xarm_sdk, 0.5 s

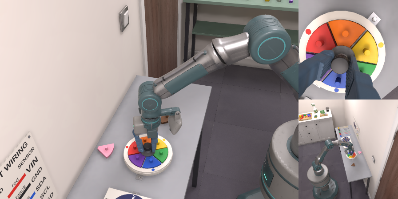R 622 108 46, 2 0 -100, -96 -28 -1, 29. Camera 466 821 910, 16 -74 -65, -98 -18 -4
arm.set_servo_cartesian([622.4, 108.2, 46.4, -179.2, -0.5, -73.9])
arm.set_gripper_position(269)

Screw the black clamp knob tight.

arm.set_servo_cartesian([626.9, 123.5, 46.7, -179.8, 0.4, -144.9])
arm.set_gripper_position(0)
